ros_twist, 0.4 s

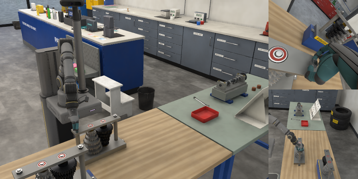R 499 -134 1002, 0 2 -100, 91 -42 -1, 7, tips 14 25 90, 15 52 92, 6 37 54. Base. Camera 1565 -546 1733, -74 53 -41, 59 81 0

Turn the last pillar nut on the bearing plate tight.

twist: {linear: {x: 0.000, y: -0.001, z: 0.002}, angular: {x: -0.01, y: 0.01, z: -1.57}}
gripper: {position: 0.000}
thumb: {thumb_x: 0.000, thumb_y: 0.000, thumb_z: 0.000}
index: {index_x: 0.000, index_y: 0.000, index_z: 0.000}
middle: {middle_x: 0.000, middle_y: 0.003, middle_z: -0.003}
cmd_vel: {linear: {x: 0.000, y: 0.000}, angular: {z: 0.000}}
